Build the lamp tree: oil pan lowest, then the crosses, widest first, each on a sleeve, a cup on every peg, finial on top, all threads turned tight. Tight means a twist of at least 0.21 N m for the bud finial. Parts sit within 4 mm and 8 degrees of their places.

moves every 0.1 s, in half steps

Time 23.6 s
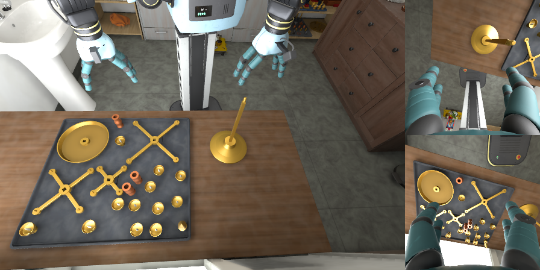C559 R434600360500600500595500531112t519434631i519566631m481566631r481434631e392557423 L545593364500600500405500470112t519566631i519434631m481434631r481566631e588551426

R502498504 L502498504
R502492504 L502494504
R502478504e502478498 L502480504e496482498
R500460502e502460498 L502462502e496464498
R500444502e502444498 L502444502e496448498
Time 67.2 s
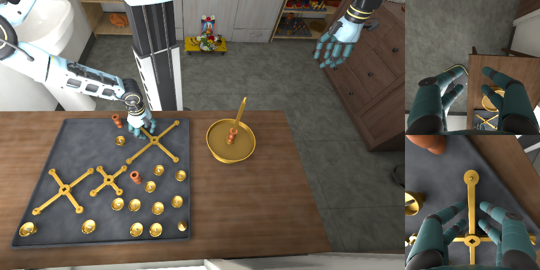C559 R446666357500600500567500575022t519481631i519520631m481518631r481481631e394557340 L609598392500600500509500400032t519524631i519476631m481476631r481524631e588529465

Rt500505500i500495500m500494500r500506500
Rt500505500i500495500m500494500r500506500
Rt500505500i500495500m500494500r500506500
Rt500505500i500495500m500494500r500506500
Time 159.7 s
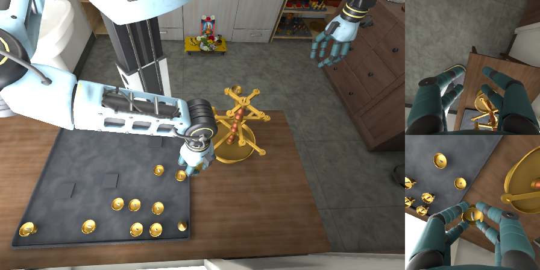C559 R500632306501600499580500560010t519488630i519514630m481514631r481487631e430545301 L606598393500600500525500403032t519524631i519476631m481476631r481524631e574529462

R563440596502460502500
R553460577500474500500
R541478559500486500500t500505498i500492497m500490497r500509497
R526490537
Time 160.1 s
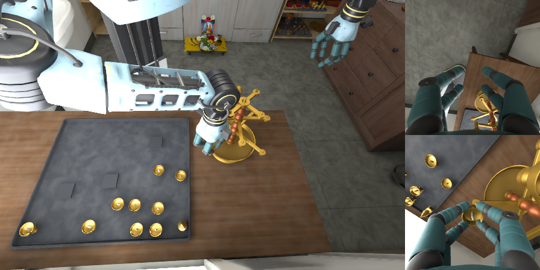C559 R510624321500600499568501573010t519488631i519514630m481514631r481487631e439543302 L606598393500600500525500403032t519524631i519476631m481476631r481524631e574529462

Rm500490496
R503498508502498498500
R498498502
hold
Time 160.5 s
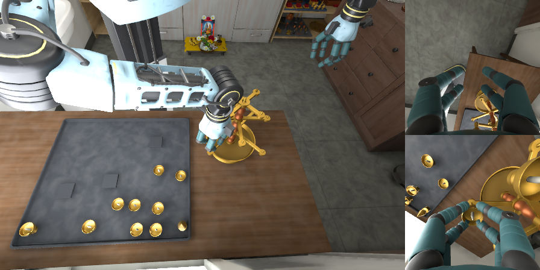C559 R511624322500600500567500574010t519487631i519514630m481514631r481487631e441544303 L606598393500600500525500403032t519524631i519476631m481476631r481524631e574529462

hold
R496514498498500498500
R494526497496500498500
R494534497
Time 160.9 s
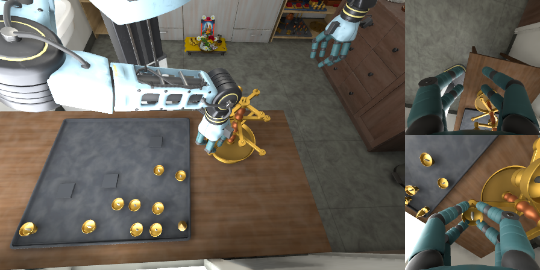C559 R511626322501600499567500574010t519487631i519514630m481514631r481487631e441544303 L606598393500600500525500403032t519524631i519476631m481476631r481524631e574529462

R496532500
R496526500e509510505
R496520500e508502503
R496516502e506504503
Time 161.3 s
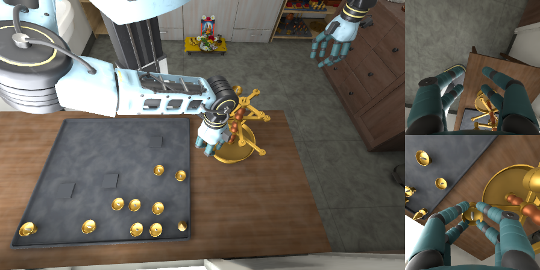C559 R511631321501600499567500574010t519487631i519514630m481514631r481487631e442546304 L606598393500600500525500403032t519524631i519476631m481476631r481524631e574529462

R496512502500502498500
hold
hold
hold
hold
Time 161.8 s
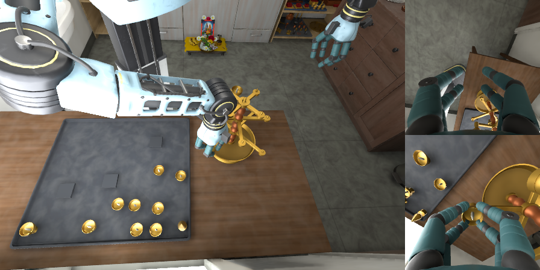C559 R511632322502600499568500574010t519487631i519514630m481514631r481487631e442547304 L606598393500600500525500403032t519524631i519476631m481476631r481524631e574529462

Rt499504499i500494498m500493498r500508497
R498496500t500501499i500498499m500498499r500503499
R498494500t500499500i500501500m500501500r500499500
R498492500t500497500i500503500m500503500r500497500
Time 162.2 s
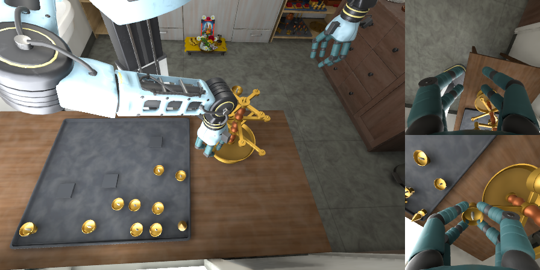C559 R511631322502600499568500574013t519486631i519515631m481516631r481485631e442547304 L606598393500600500525500403032t519524631i519476631m481476631r481524631e574529462

R498490502t500495500i500505500m500504500r500495500
R496484502t500484500i500516500m500515499r500483499
R496474502t499486500i500515500
R494466497i500509500m500509500r500490500
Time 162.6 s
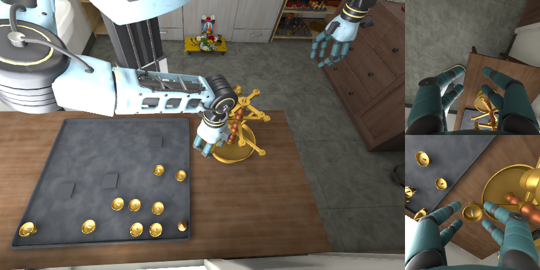C559 R511629322502600499568500574041t519472631i519529631m481528631r481471631e441546303 L606598393500600500525500403032t519524631i519476631m481476631r481524631e574529462

R482462484i500502500r500497500
R464464465500502500500
R439472440500510502500
R417484419500520502500e418482482
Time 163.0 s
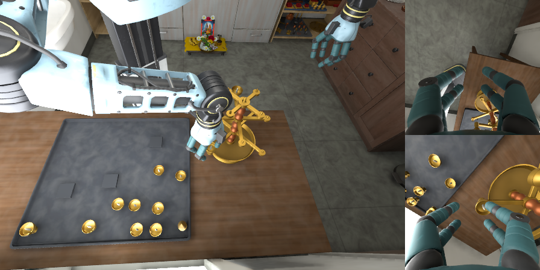C559 R505623316502600498570500572043t518470631i519530631m481530631r481470631e435543301 L606598393500600500525500403032t519524631i519476631m481476631r481524631e574529462

R401508405502530502500e403490486
R391534398502536500500e404502492
R391560400502540502500e418510498
R397580403500542502500
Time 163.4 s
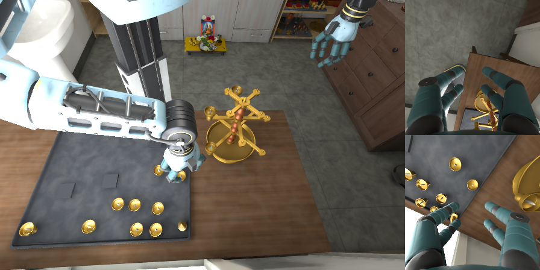C559 R489629300501600499582500557043t518470631i519529631m481530631r481470631e420542299 L606598393500600500525500403032t519524631i519476631m481476631r481524631e574529462

R402594410500544502500
R408602414500542500500
R418600426500538500500
R429592437500530500500
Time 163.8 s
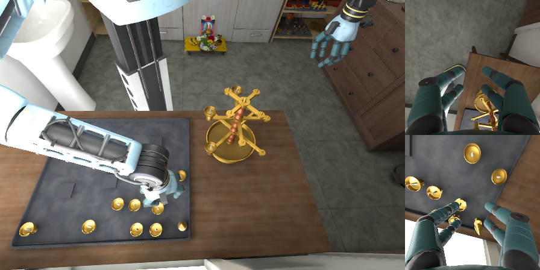C559 R475645286500600500593500537043t518470631i519529631m481530631r481470631e413547301 L606598393500600500525500403032t519524631i519476631m481476631r481524631e574530462

R447578453
R463562469498510500500
R480538483
hold
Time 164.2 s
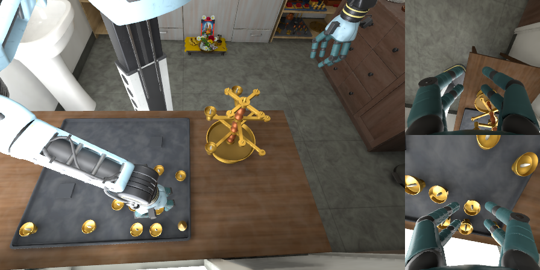C559 R469655281500600500595500531043t518470631i519529631m481530631r481470631e413552302 L606598393500600500525500403032t519524631i519476631m481476631r481524631e574530462

R498506500
hold
hold
hold
R498516502t500504500i500495500m500495500r500505500
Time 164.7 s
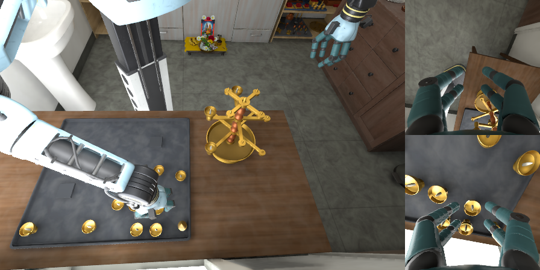C559 R470655281500600500595500531043t518470631i519529631m481530631r481470631e413552302 L606598393500600500525500403032t519524631i519476631m481476631r481524631e574530462

R498530502
R498538502t500504500i500495500m500495500r500505500
R500536500t500504500i500495500m500495500r500505500
R500530502t500504500i500495500m500495500r500505500
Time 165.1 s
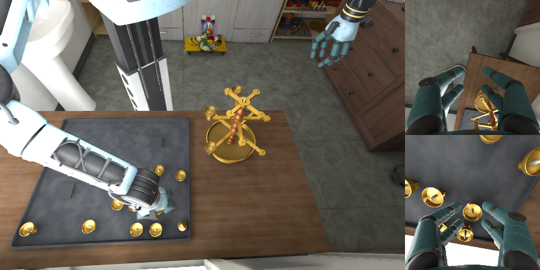C559 R470661281500600500595500531033t518475631i519524631m481524631r481475631e415555303 L606598393500600500525500403032t519524631i519476631m481476631r481524631e574530462

R498522502t500504500i500495500m500495500r500505500e520510502
Rt500504500i500495500m500495500r500505500
Rt500504500i500495500m500495500r500505500
Rt500504500i500495500m500495500r500505500
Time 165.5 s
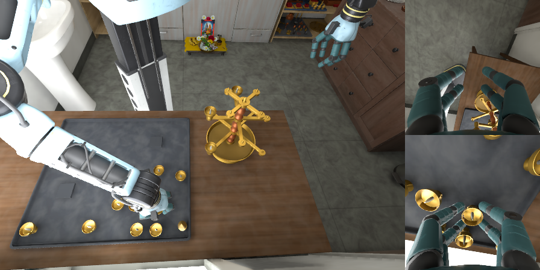C559 R469663281500600500595500531022t518480631i519518631m481518631r481481631e417556303 L606598393500600500525500403032t519524631i519476631m481476631r481524631e574529462

R498500500t500504500i500495500m500495500r500505500
Rt500504500i500495500m500495500r500505500
Rt500504500i500501500m500499500r500499500
Rt500499500i500499499m500498499r500501499
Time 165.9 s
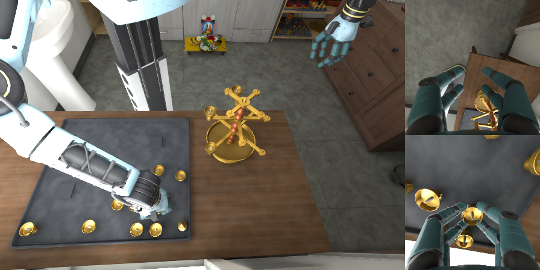C559 R469663281500600500595500531015t518484631i519515631m481515632r481484632e417556303 L606598393500600500525500403032t519524631i519476631m481476631r481524631e574529462

Rt500502499i500493497m500493497r500507497
R500498502t500506497i500487495m500488495r500513495
R500492502t500509496i500485494m500486494r500516494
R500486502t500508497i500487495m500487495
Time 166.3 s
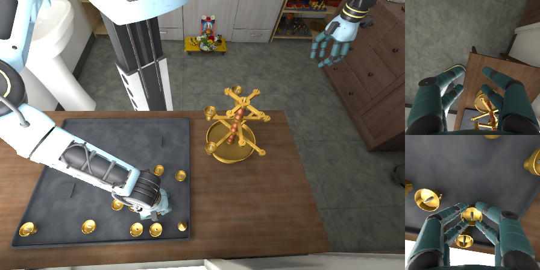C559 R470663281500600500595500531011t519485630i519512630m481513630r481485631e417556303 L606598393500600500525500403032t519524631i519476631m481476631r481524631e574529462

R498472502
R500460502r500514495
R511446509
R528436518
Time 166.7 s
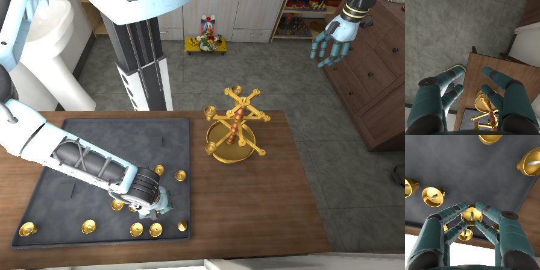C559 R470658281500600500595500531011t519486630i519512630m481512630r481486631e415553302 L606598393500600500525500403032t519524631i519476631m481476631r481524631e574529462

R555420531500504500500
R579408546500508500500
R600398558500512500500e546466489
R613392566502516500500
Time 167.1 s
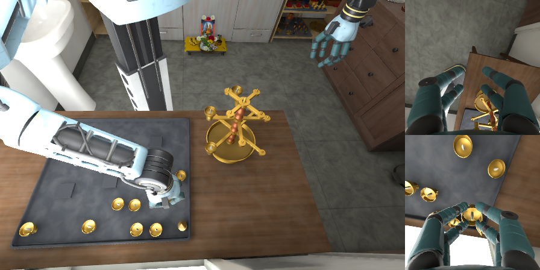C559 R481644287500600499596500527011t519486630i519512630m481512631r481486631e417549301 L606598393500600500525500403032t519524631i519476631m481476631r481524631e574529462

R618388571502518500500
R620386573502518500500
R622388575500518500500
R624392577500518500500e605464513
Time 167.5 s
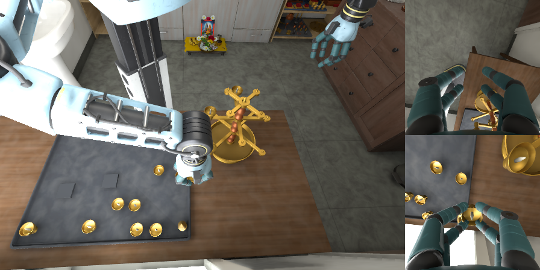C559 R500627298500600500598500518011t519486630i519512630m481512631r481486631e429543300 L606598393500600500525500403032t519524631i519476631m481476631r481524631e574530462

R627400580500518500500
R627406580500516500500
R621418579500514500500
R608432576500512500500
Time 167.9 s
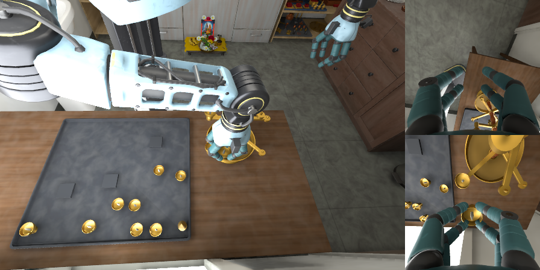C559 R521611310500600500600500508011t519486630i519512630m481512631r481486631e446539304 L606598393500600500525500403032t519524631i519476631m481476631r481524631e574530462

R583452566
R558470555500504498500
R532486536
R514494518
